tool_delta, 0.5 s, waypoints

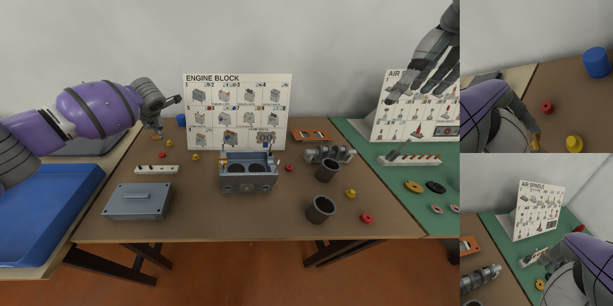R 335 121 286, 0 100 0, 87 0 50, 96, tips 15 -12 123, 21 106 124, 4 106 125, -12 107 122. L -282 376 486, -1 100 0, 69 0 -73, 10, tips 15 -30 124, 15 -64 125, 7 -45 62, -10 -43 56. Base. Head 0 45. Camera 1265, 0 71 71, 100 0 0

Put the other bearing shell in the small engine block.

R500500500t500500500i500500500m500500500r500500500 L571594464500501568490t504465483i507535482m500500501r500500500 E500500
